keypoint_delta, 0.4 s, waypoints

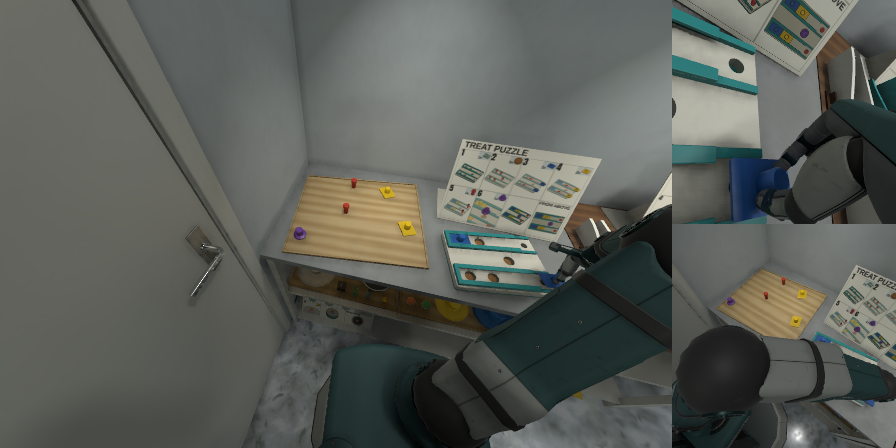R 669 614 314, -2 98 -19, 73 15 67, 10, tips 16 29 125, 15 64 126, 7 44 69. Base. Camera 678, 0 76 65, 100 0 0

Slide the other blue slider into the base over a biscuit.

R502504503504501506489498493t500505499i501497499m500500501 B500500500
